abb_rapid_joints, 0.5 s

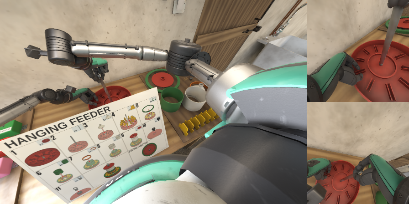R joints 81 19 -77 96 40 -108 98, 525 -27 199, 4 0 -100, 84 -55 3, 0, tips 16 39 123, 23 48 124, 6 61 126, -10 43 56, -22 42 51. L joints 73 34 -92 72 100 -33 6, 568 47 28, -22 -36 -91, -87 48 1, 5, tips 15 -32 124, 15 -61 125, 6 -44 75, -10 -40 66, -22 -39 60. Torso joints 320. Base. Head -31 50. Camera 89 -40 518, 50 -33 -80, -52 -85 3
T_ROB_R: MoveAbsJ [81.2,18.9,-77.1,95.8,40.1,-107.7,98.4], vmax, fine, tool0;
T_ROB_R: g_MoveTo 0.4;
T_ROB_R: Set_thumb [15.6,39.2,123.3];
T_ROB_R: Set_index [22.9,48.4,124.0];
T_ROB_R: Set_middle [6.4,60.9,126.1];
T_ROB_R: Set_ring [-10.1,43.0,55.9];
T_ROB_R: Set_little [-21.9,41.7,50.7];
T_ROB_L: MoveAbsJ [73.5,33.9,-92.1,72.3,100.3,-33.5,5.8], vmax, fine, tool0;
T_ROB_L: g_MoveTo 5.3;
T_ROB_L: Set_thumb [14.9,-32.1,124.3];
T_ROB_L: Set_index [15.4,-61.3,125.3];
T_ROB_L: Set_middle [6.1,-43.5,74.7];
T_ROB_L: Set_ring [-10.3,-40.3,66.1];
T_ROB_L: Set_little [-21.7,-39.0,59.8];
Set_torso [319.8];
Set_base [0.0,0.0,0.0];
Set_head [-31.4,50.3];

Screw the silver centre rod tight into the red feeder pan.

T_ROB_R: MoveAbsJ [81.8,17.6,-77.3,94.0,41.1,-109.6,99.8], vmax, fine, tool0;
T_ROB_R: g_MoveTo 0.0;
T_ROB_R: Set_thumb [15.6,50.0,119.4];
T_ROB_R: Set_index [21.9,46.3,122.9];
T_ROB_R: Set_middle [5.3,48.7,120.0];
T_ROB_R: Set_ring [-10.2,43.2,55.8];
T_ROB_R: Set_little [-21.5,41.8,50.6];
T_ROB_L: MoveAbsJ [73.4,33.8,-92.0,72.2,100.4,-33.5,5.7], vmax, fine, tool0;
T_ROB_L: Set_thumb [14.7,-32.2,124.4];
T_ROB_L: Set_index [15.2,-61.5,125.3];
T_ROB_L: Set_middle [6.1,-43.6,75.0];
T_ROB_L: Set_ring [-9.8,-40.3,65.9];
T_ROB_L: Set_little [-21.5,-39.0,59.9];
Set_base [0.1,0.1,0.0];
